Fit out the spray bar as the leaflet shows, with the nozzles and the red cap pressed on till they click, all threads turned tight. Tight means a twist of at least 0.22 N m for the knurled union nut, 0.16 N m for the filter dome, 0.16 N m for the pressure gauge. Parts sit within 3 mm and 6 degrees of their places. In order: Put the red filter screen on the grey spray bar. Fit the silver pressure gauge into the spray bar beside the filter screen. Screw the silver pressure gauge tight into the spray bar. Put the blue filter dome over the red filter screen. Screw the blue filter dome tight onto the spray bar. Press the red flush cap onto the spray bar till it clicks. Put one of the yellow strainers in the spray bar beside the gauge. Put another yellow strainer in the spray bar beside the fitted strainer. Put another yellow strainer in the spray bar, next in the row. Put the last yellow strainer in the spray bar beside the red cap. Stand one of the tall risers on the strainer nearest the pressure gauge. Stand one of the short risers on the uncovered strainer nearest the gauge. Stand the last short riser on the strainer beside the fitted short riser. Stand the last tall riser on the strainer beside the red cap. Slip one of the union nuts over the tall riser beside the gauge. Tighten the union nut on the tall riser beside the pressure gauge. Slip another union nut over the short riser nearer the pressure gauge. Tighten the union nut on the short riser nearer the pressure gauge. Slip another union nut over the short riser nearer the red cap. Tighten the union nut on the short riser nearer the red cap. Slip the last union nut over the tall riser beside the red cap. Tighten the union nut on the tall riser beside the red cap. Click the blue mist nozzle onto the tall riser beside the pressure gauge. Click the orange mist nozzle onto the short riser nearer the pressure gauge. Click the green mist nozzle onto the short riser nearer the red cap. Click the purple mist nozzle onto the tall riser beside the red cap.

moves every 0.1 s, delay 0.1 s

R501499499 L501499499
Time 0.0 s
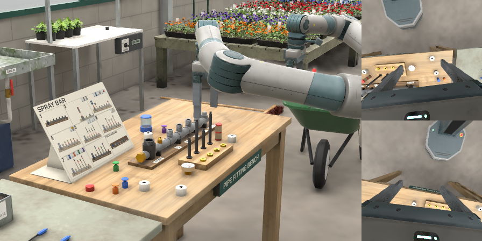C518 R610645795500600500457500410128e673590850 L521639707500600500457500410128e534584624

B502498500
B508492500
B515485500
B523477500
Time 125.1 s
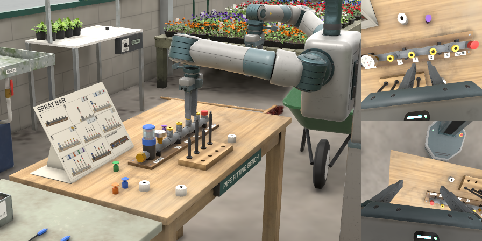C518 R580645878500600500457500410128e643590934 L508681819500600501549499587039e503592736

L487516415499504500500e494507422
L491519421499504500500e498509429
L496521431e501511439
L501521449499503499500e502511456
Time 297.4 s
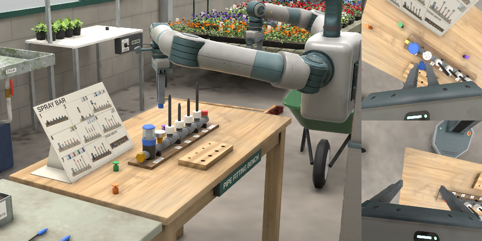C518 R583644904500600500457500410128e660596936 L482649787500600500479500598024e505582705

L521471560
L517482546
L512490532
L507496517
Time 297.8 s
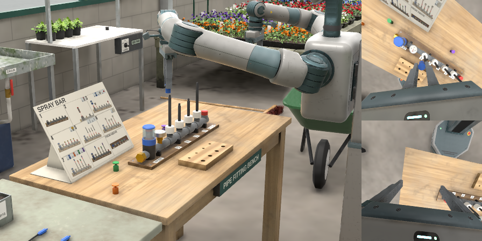C518 R583645904500600500457500410128e660596936 L487641804500600500479500598024e505578721

hold
hold
hold
L501499499
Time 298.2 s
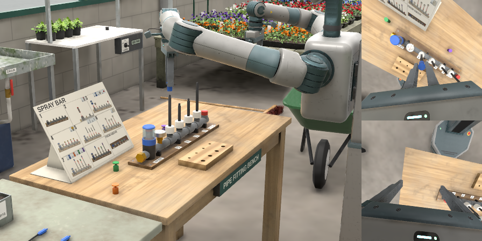C518 R583644904500600500457500410128e660596936 L488641806500600500479500598024e505578722

hold
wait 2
L500499497
hold
hold
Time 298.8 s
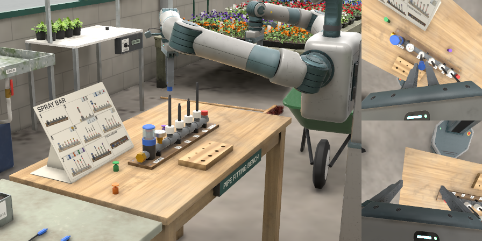C518 R583645904500600500457500410128e660596936 L488641806500600500479500598024e505578722

hold
hold
L501503498
L501507498
L501511498e499504501
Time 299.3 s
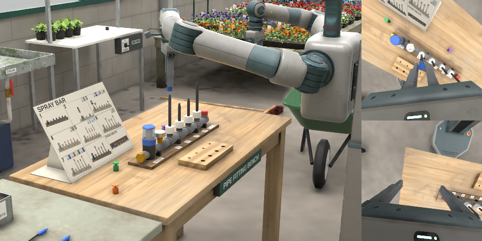C518 R583645904500600500457500410128e660596936 L488642806500600500479500598024e505579722

L500513498
L500514498
L501514498
L501513498
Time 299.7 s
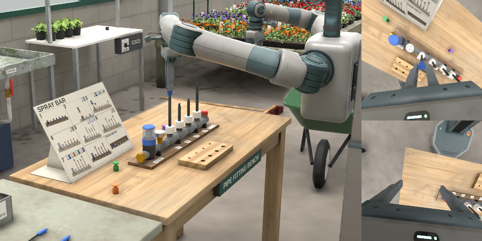C518 R583645904500600500457500410128e660596936 L488646806500600500479500598024e505580722

L501513498
hold
hold
L501504498
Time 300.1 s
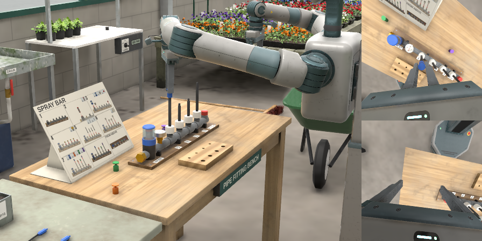C518 R583645904500600500457500410128e660596936 L488648806500600501479499598024e504581722

L501501498
L501499498
L501498498
hold
hold
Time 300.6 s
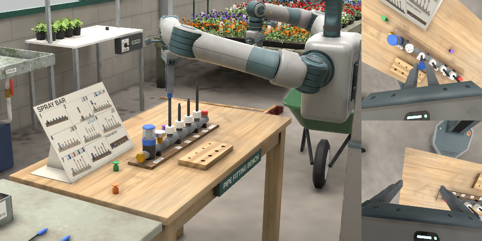C518 R583645904500600500457500410128e660596936 L488648806500600500479500598024e504582722

hold
hold
L501498498500500500528
hold
hold
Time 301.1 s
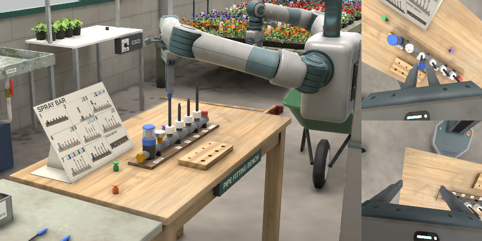C518 R583644904500600500457500410128e660596936 L488648806500600500479500598051e504581721

hold
L500496499
L500490499
L498483494
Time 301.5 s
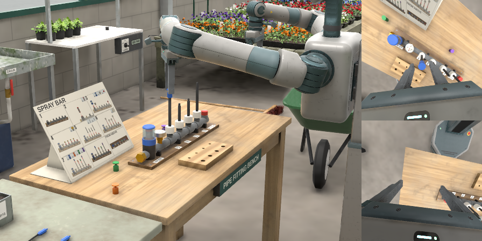C518 R583645904500600500457500410128e660596936 L488647806500600500479500598052e504581722

L494477485
L487478468e503490476
L480485449
L474498435
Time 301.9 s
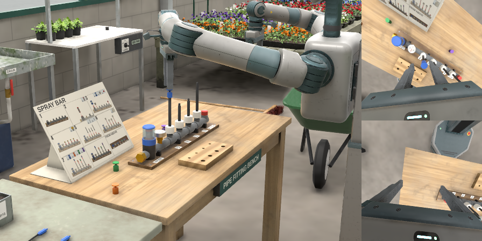C518 R583645904500600500457500410128e660595936 L485641800500600500479500598052e505578715

L470511427e503514442
L469523425e504519443
L470531425e506523444
L472536426e508524447
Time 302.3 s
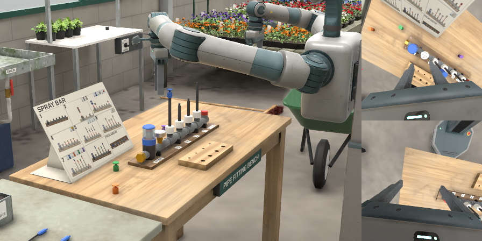C518 R583644904500600500457500410128e660595936 L476645777500600501479499598052e507583695

L472539428
L472541429
L472542429
L472543429e513524461
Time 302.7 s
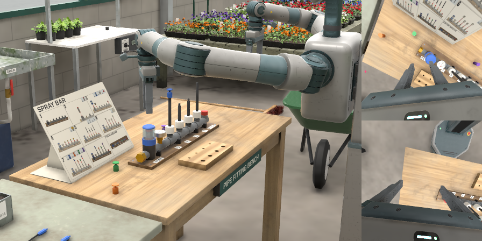C518 R583644904500600500457500410128e660596936 L467657754500600501479500598052e511592679

L473543429
L473543429
L473543429
L472543430
